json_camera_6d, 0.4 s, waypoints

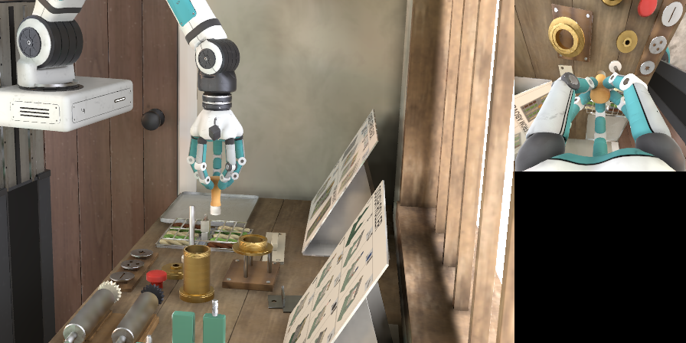R -84 18 1678, -2 97 23, -59 -20 78, 26, tips 0 -20 147, 20 -6 147, 13 17 146, -12 18 147, -20 -6 147. Base. Camera 1423, 2 -97 -24
{"arm": {"position": [-0.084, 0.018, 1.678], "rotation": [-0.806, 0.119, -0.580, -0.592, -0.197, 0.782], "gripper": 0.026, "thumb": [0.000, -0.020, 0.147], "index": [0.020, -0.006, 0.147], "middle": [0.013, 0.017, 0.146], "ring": [-0.012, 0.018, 0.147], "little": [-0.020, -0.006, 0.147]}, "base": [0.000, 0.000, 0.000]}

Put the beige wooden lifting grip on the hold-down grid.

{"arm": {"position": [-0.110, -0.002, 1.831], "rotation": [-0.544, 0.182, -0.819, -0.838, -0.146, 0.525], "gripper": 0.012, "thumb": [0.000, -0.010, 0.142], "index": [0.003, -0.002, 0.138], "middle": [0.005, 0.006, 0.139], "ring": [-0.003, 0.004, 0.139], "little": [-0.004, -0.001, 0.138]}, "base": [0.000, 0.000, 0.000]}
